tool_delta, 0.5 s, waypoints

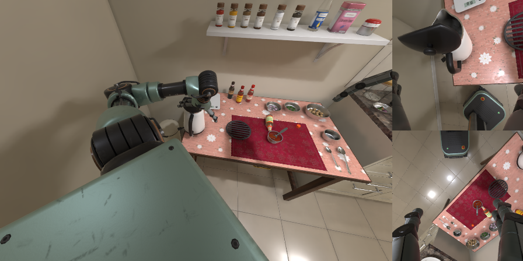R 462 232 256, 0 100 0, -57 0 82, 126, tips 0 -75 146, 12 74 147, -12 74 147. L 6 479 502, -15 93 33, 91 27 -33, 126, tips 0 102 126, 12 -102 129, -12 -102 129. Camera 750, 0 78 63, 100 0 0

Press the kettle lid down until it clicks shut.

R500500500500500500500 L525500513497506494500t500488510i500514509m500514509
